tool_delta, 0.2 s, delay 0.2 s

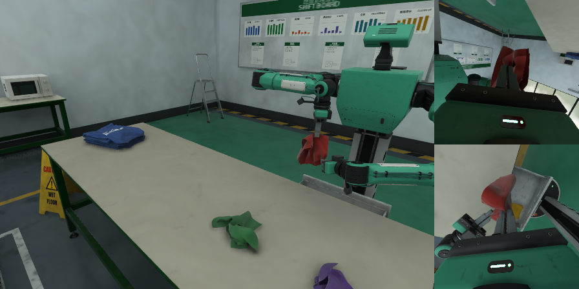R 458 377 1072, 0 100 0, 29 0 96, 3. L 479 481 997, -13 24 96, -99 2 -14, 3. Base. Camera 1459, 0 37 93, 100 0 0

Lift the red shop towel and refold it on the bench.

R515482520500500470497 L505510466482513495497 B500500500
